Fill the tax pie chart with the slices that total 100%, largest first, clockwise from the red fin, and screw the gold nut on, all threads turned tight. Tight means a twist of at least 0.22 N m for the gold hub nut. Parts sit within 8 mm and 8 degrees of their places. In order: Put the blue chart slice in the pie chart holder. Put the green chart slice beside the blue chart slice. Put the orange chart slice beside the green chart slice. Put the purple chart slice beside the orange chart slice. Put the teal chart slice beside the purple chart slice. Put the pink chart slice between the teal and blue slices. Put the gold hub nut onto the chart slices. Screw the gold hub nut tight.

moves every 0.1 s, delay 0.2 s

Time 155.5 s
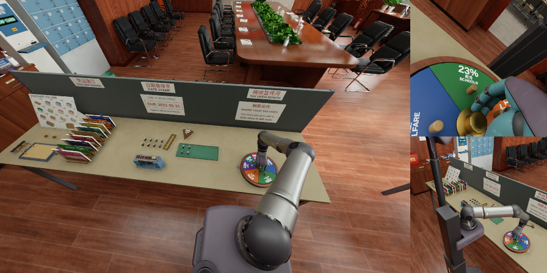C550 R598726365501600500494500400030t515525624i524570625m506569626r490540566l479539559e595618325 E508551

Rt501500500i500495500
Rt501511497i499495499m500493498r500500499l500500499
Rt503525491i498489496m499487495r500500497l501501498
Rt503527491i498488496m499487496l501501497
R499498499500504500500t502523492m500489496r500500497
R499497499500508500500t502523492m500488496r500500497l500500498
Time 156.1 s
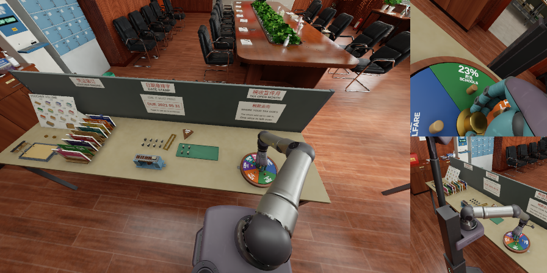C550 R598726365501600500494500400024t515529624i523567625m506568625r490540564l479540557e595618325 E508551

R500497499500512500500r500500497l500500498
R500497499500514500500t502525491i498487496r500500497l500500498
R499498499500515500500t504528489i498485496m500486495r500500497l500501498
R499498499500515501500t505531487i498484495m500484494l500501498
R499498499501514501500t507533486i498483494m499483493r500501498l500501498
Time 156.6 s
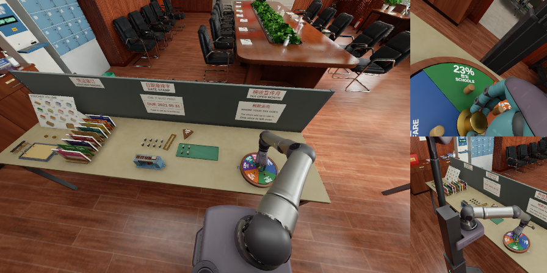C550 R598725365501600500479500402023t513529624i524566625m506568625r490540559l479540554e596620324 E508551

R499498499501514500500l500501498
R499498499500513500500r500501498
R499498499500513500500
R499498499500511500500
R499498499500510500500m500484494r499502499
